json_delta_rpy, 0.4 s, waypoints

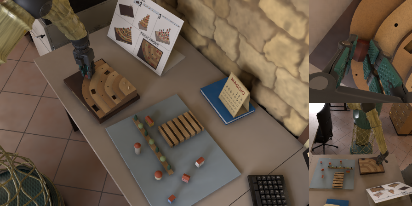R 678 167 60, 0 0 -100, 59 -81 0, 23. Base. Camera 427 -887 1217, 30 51 -81, 86 -51 0

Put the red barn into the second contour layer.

{"arm": {"position": {"x": 0.1, "y": -0.1, "z": -1.2}, "rotation": {"roll": 0.4, "pitch": -0.2, "yaw": 0.0}, "grip": 0.34}, "base": {"forward": 0.1, "left": 0.0, "turn_left": 0.0}}
